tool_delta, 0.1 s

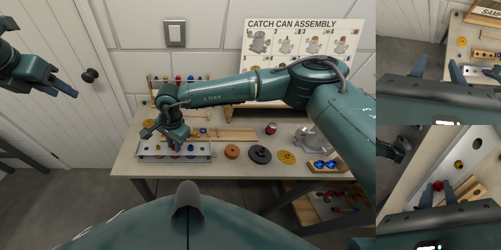R -50 414 295, -1 100 0, -80 0 60, 25. L -347 211 332, 4 87 49, 100 1 -10, 50. Base. Head 0 46. Camera 473, 0 72 70, 100 0 0

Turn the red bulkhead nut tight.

R498499500500500556475 L500500500 B500500500 E499500
